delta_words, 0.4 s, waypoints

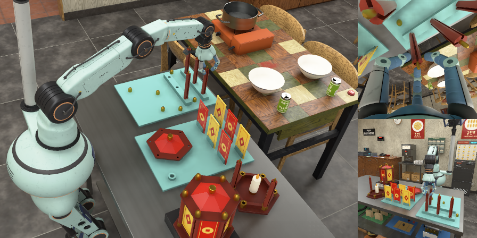R 228 1179 1593, 19 97 14, 51 -22 83, 34, tips 0 -24 147, 21 13 147, -22 13 146. Base. Camera 2186, 5 69 72, 100 -8 0

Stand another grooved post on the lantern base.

R down 26 near 1 close 15t500508500i493495500m506497500 B500500500
